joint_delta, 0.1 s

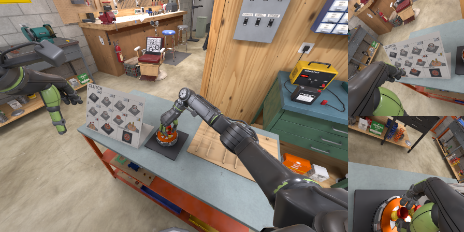R joints 62 15 -48 47 84 -88 -82, 564 -100 114, 0 0 -100, -23 97 0, 24, tips 15 28 124, 23 66 125, 7 67 125, -10 40 66, -21 39 59. L joints 103 53 -66 122 81 -101 65, 423 193 427, 0 0 -100, -100 0 0, 96, tips 15 12 123, 21 -106 124, 4 -106 125, -13 -107 122, -28 -104 102. Torso joints 462. Base. Camera 105 -18 657, 72 -17 -67, -22 -97 0

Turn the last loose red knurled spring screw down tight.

R501500500497499500499496t500503500i500496500m500496500r500500499l500500500 L500500500499500500500500 B500500500
